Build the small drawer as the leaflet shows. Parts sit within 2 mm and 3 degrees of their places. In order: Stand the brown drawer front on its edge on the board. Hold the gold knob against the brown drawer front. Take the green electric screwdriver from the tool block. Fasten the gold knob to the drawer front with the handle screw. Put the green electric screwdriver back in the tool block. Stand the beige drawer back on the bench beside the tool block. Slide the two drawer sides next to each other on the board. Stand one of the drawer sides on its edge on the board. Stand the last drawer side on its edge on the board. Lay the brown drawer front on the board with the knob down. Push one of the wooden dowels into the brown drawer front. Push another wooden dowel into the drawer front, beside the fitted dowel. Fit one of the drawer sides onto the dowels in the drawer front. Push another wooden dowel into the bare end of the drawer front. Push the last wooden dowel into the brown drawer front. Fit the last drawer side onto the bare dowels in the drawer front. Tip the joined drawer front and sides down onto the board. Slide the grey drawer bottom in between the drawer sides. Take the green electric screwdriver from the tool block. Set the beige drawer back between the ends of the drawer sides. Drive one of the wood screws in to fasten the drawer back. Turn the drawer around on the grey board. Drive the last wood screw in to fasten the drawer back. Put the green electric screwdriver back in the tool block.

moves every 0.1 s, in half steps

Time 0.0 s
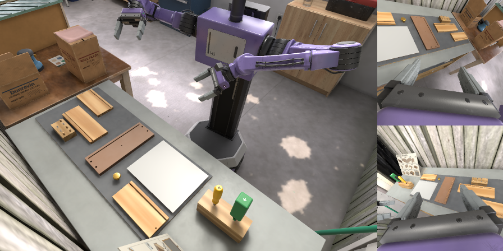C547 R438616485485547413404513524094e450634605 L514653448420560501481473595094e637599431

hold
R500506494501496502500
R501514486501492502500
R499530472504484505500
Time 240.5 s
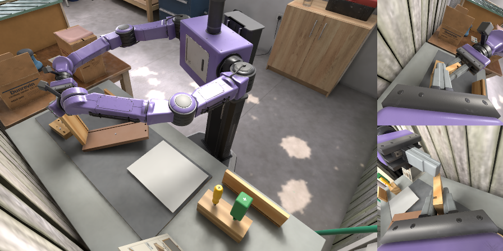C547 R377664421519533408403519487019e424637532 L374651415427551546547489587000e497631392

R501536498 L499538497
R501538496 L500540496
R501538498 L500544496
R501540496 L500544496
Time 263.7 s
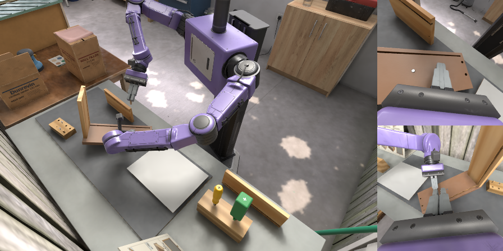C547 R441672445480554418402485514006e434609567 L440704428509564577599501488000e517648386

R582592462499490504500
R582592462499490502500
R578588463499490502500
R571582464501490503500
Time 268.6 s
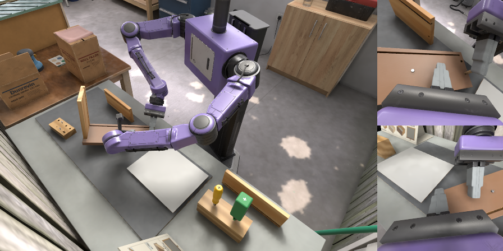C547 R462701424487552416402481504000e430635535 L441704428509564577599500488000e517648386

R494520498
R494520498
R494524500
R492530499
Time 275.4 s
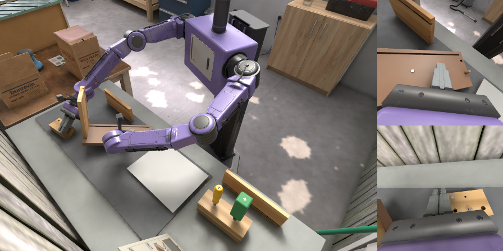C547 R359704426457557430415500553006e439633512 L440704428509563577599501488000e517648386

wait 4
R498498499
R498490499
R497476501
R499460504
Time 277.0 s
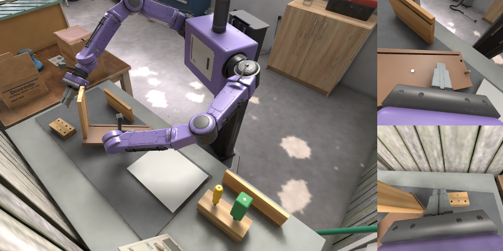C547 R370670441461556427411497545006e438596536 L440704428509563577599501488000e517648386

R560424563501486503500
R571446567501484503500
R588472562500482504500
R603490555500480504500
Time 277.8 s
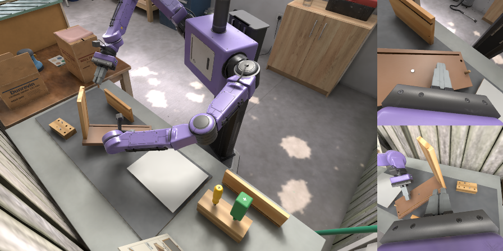C547 R405657459474554420403490524006e447586570 L440704428509564577599501488000e517648386

R624514493500482504500
R620526483500484504500e481546529
R607550476500484504500
R598568472501488503500
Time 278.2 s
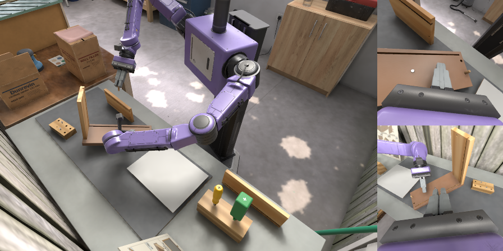C547 R428662457481554418402487514006e444594576 L440704428509564577599501488000e517648386

R590584471499488502500
R585590472499490502500
R583594471499490502500
R583594471499490502500
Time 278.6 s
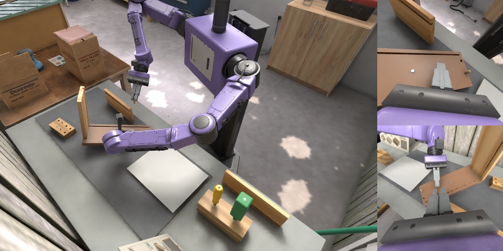C547 R444677452485554417401485508006e435610570 L440704428509564577599501488000e517648386

R583592471499490502500
R576586475499490502500
R561570480499492502500
R542550486
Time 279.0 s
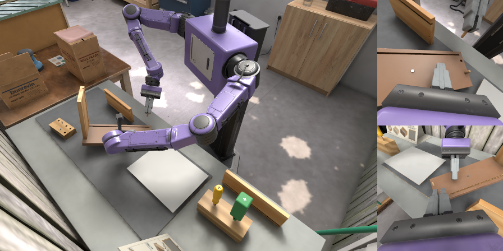C547 R458693447489553416401483502006e430625560 L440704428509563577599501488000e517648386

R522526491
R508510496
hold
hold
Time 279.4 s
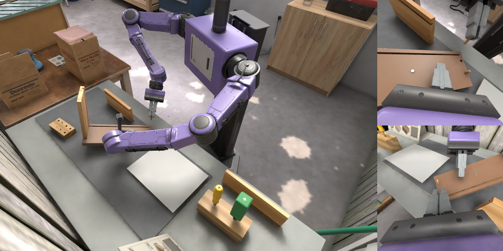C547 R461696446490553416401483501006e429628557 L440704428509564577599501488000e517648386

hold
hold
R496500499
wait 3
R499502491
R499504478
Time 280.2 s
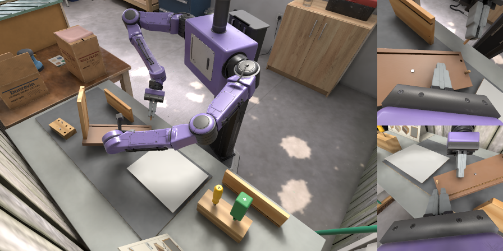C547 R461696446490553416401483501006e429628557 L440704428509564577599501488000e517648386

R499510461499500502500
R499514451
R499518451499498502500
R499520457
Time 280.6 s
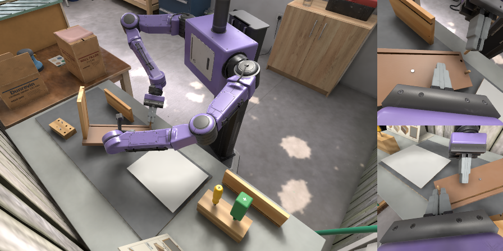C547 R461698437490552415402482501006e429630549 L440704428509563577599501488000e517648386

R497522473
R497524486
R495524496
R494522498
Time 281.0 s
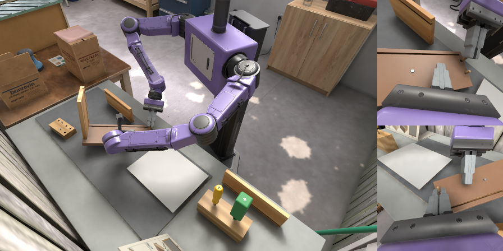C547 R460702435490552415402482501006e429633545 L440704428509564577599501488000e517648386

R494520498
R494516498
R496512499
hold
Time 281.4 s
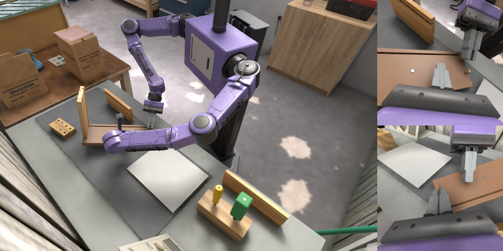C547 R460704435490552415402482501006e429635545 L440704428509564577599501488000e517648386

hold
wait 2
R496510499
R496512499502500501506
R496516499
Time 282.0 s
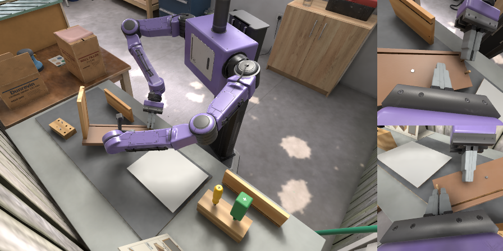C547 R460705435490552415402481500007e429636545 L440704428509564577599501488000e517648386

R496516499502500501514
R496516499
hold
hold
R498498499
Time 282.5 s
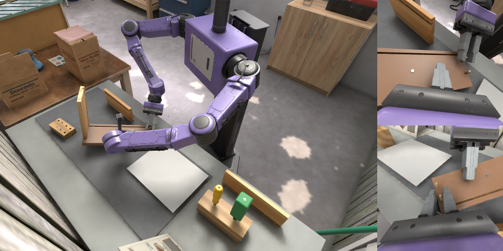C547 R460707435490552415402481500020e429637545 L440704428509564577599501488000e517648386

R500490500
R502480501501500498494
R505472504
R505468504500500500492
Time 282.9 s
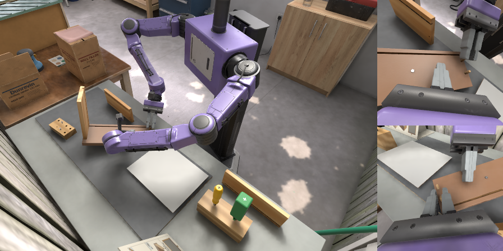C547 R460703435490552415402482500014e429634545 L440704428509564577599501488000e517648386

R503476503
R504482501500500500500
L501512503
R506496500 L501512503
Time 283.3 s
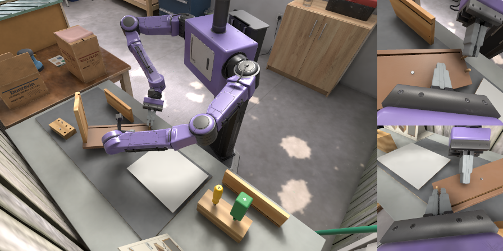C547 R460701435489553416402481501007e429632545 L440703427509563577599500488000e517648386

R506502500 L501512503
R504506500
R502512501
R500518500
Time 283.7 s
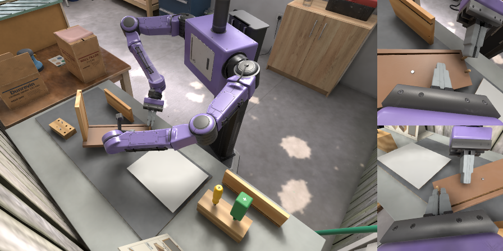C547 R460701435489553416402481501006e429633545 L440703428509564577599500488000e517648386

R496522499
R494522498
R492526497 L499512497
R492528497
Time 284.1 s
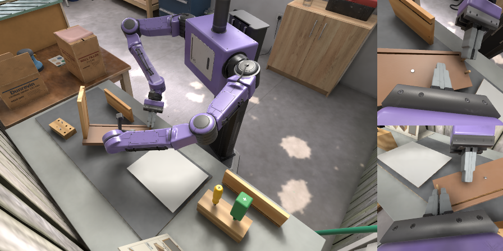C547 R460704435490552415402481501007e429635546 L441704428509564576599501488000e517648386

R492524497 L499514497
R494520498
hold
hold
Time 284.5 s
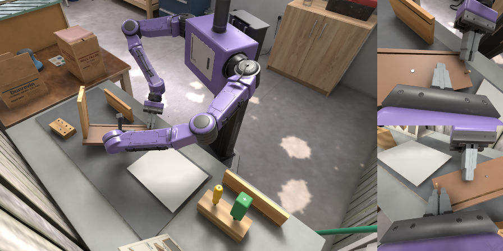C547 R460706435490551415402481501007e429637546 L441704428509564577599501488000e517648386

hold
hold
R496508499503500499505
R498504499502500501500
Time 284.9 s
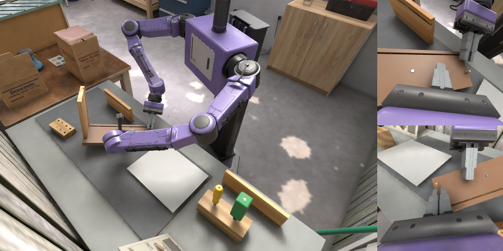C547 R460706435490552415402481501007e429637546 L441704428509563577599501488000e517648386

R498500499500500500513
R501494498
R498494499500500500500
L499512497
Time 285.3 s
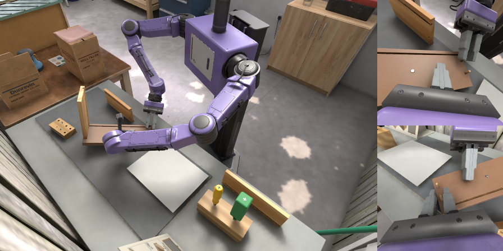C547 R460705435490551415402481501020e429637546 L441704428509563577599501488000e517648386

hold
R499498497
R501492498
R503482499
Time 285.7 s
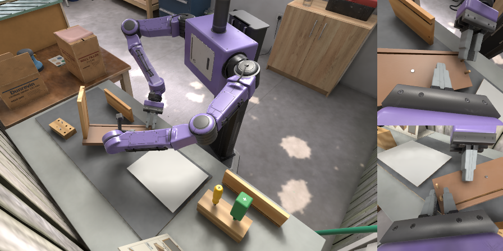C547 R460705435490552415402481500020e429636546 L441704428509563577599500488000e517648386

R503474499501500498491e498468493
R503474499e498466495
R503480499503500499500e500476496
R501488498e500490500
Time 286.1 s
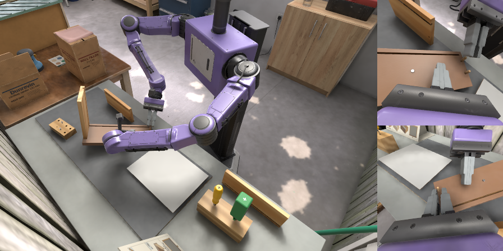C547 R461700435490552415402481500011e429631545 L441704428509563577599500488000e517649386

Re500496500
hold
R498502499500500500489 L499514497
hold
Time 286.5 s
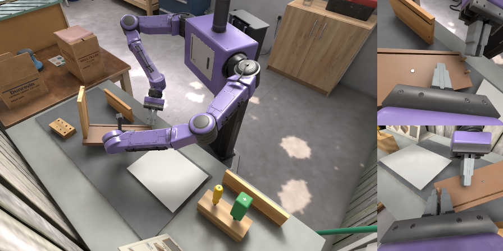C547 R461699435490553416402481500002e429631545 L441704428509563577599500488000e517648386

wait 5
R497500497
hold
hold
R498502499
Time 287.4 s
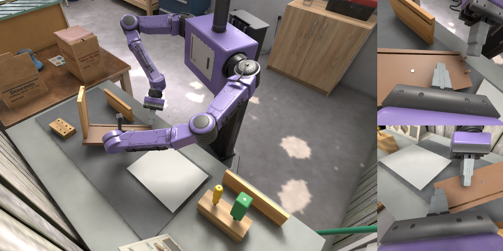C547 R461699435490552416402481500000e429630545 L441704428509563577599501488000e517648386

hold
L499512497
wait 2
R496504499
R494508498
R494514498499502497500
R493518497
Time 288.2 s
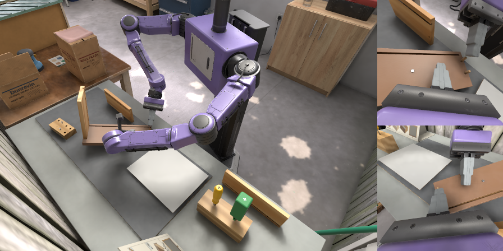C547 R460700435490552415402481500000e429632545 L441704428509563577599500488000e517648386

R493520497
R492522499
R494524500
R492532499
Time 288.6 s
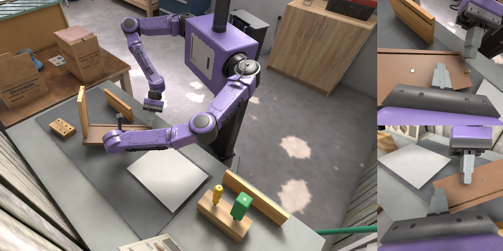C547 R460702435490551415402482501000e429634546 L441704428509564577599501488000e517648386

R492534499 L499514497
R492534499
hold
R490534498 L499516497
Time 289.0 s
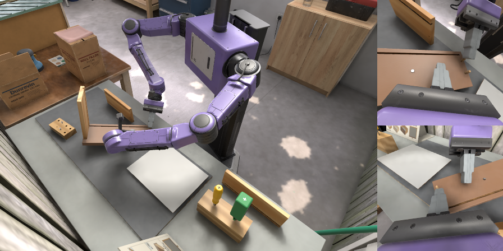C547 R460703435490549414402481501000e429636547 L441704428508564576599501488000e517648386

hold
hold
R492528499
R494520500
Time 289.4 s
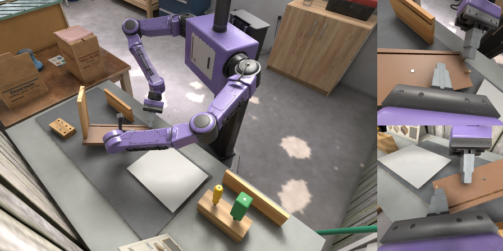C547 R460703435490549413402481501000e429637547 L441704428508564577599501489000e517648386

R497502501
R500484506
R500464511511500500500
R501450513512496502500 L499514497
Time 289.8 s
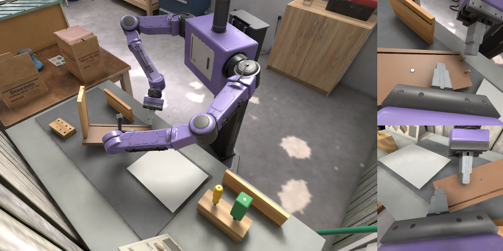C547 R460699437490553416402482501000e429632547 L441704428509563577599501488000e517648386

R495456513521494506500 L501512498
R489464513529492509500
R482472513536490511500
R481476512540488513510
